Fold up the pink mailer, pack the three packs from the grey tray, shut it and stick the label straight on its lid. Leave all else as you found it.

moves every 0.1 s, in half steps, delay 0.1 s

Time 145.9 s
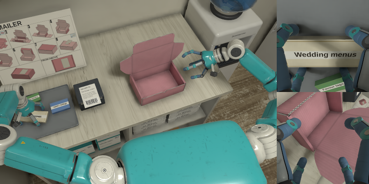C557 R564718425419559501460443572092t500447623i553500623m500553623r447500623e661714384 L384754374500600500427500432084t500548623i551500623m500450623r450500623e403670312

Lt500507500i489500500m500510500r500500501
Lt500504500i493500500m500506500r507500500
L499498498t500496500i486500499m500512499r515500499
Lt500489499i478500497m500520496r522500496
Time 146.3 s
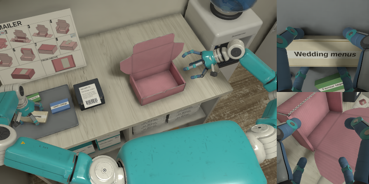C557 R564718425419559501460443572092t500447623i553500623m500553623r447500623e661714384 L384754374500600500427500432082t500550623i548500623m500455623r454500624e403670312

Lm500520496
L499492498
L499470498
L504442499r516500497
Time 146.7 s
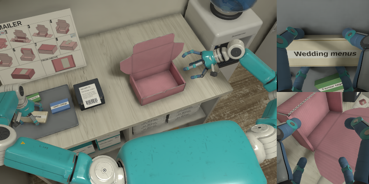C557 R564718425419559501460443572092t500447623i553500623m500553623r447500623e661714384 L384753374500600500427500431078t500548623i547500623m500457623r457500623e403669311

L518416502
L534406506
L560420512500498500500
L585442517500496500500
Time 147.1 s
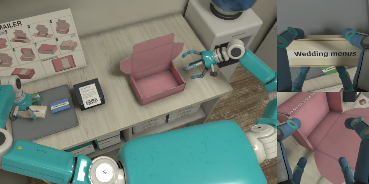C557 R564718425419559501460443571092t500447623i553500623m500553623r447500623e661714384 L389736376500600501427500431078t500548623i547500623m500457623r457500623e404664306

L607466524500494500500e511478517
L623486526500492500500e515476533
L630494528499490498500e519476544
L630494528499490498500i478500496m501518497
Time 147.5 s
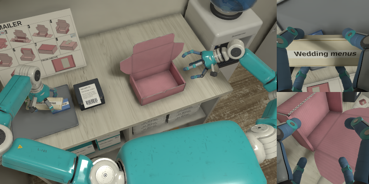C557 R564718425419559501460443572092t500447623i553500623m500553623r447500623e661714384 L413731381499600500431500428078t500548623i547500623m500457623r457500623e407659312

L630494528499490498500m501518497
L630494528502490499500m502519497
L630494528502492499500i479500497m502519497e544474571
L630494528499492498500m502519497e554470576
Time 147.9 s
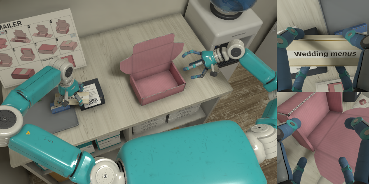C557 R564718425419559501460443572092t500447623i553500623m500553623r447500623e661715384 L442730388499600500437500423078t500548623i547500623m500457623r457500623e414654327

L630494528499490498500m502519497
L630494528499490498500m502519497
L626496529501490497500m502519497e576486576
L622498535502490499500m502519497
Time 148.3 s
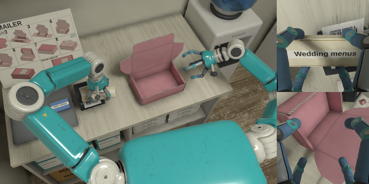C557 R564718425419559501460443572092t500447623i553500623m500553623r447500623e661714384 L470729395500600500442499418078t500548623i547500623m500457623r457500623e429650344

L618500541500488500500m502519497
L613504545499488498500m502519497e591508566
L610506548501488497500m503519497e595512558
L610504548502488499500m503519497e597520553
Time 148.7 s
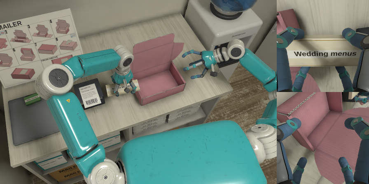C557 R564718425419559501460443572092t500447623i553500623m500553623r447500623e661715384 L495731405500600499450499414078t500548623i547500623m500457623r457500623e449652359

L611504546500488500500m503519497e601526547
L609504547500486500500m503519497e605534542
L610506548502486499500m503519497e611540533
L602506543502488499500m503519497e607542524
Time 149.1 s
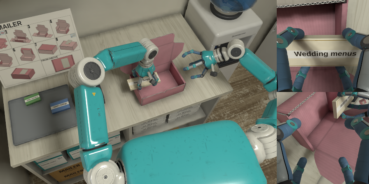C557 R564718425419559501460443572092t500447623i553500623m500553623r447500623e661715384 L519732416499600499459499409078t500548623i547500623m500457623r457500623e473659368

L563502525m503519497
L520498507m503519496
Lm503519496
Lm504519496
